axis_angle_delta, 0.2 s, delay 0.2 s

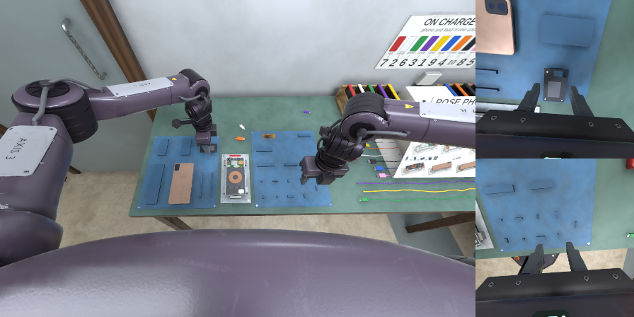R 354 -234 109, 0 0 -100, 1 -100 0, 40. L 544 119 31, 0 0 -100, 100 1 0, 52. Base. Head 0 60. Camera 123 -1 660, 49 0 -87, 0 -100 0

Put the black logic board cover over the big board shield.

right position: 0.0 0.0 0.0
left position: 0.1 0.0 -1.3; rotation: -0.22 -0.90 -0.37 0.1
base: 0.0 0.0 0.0
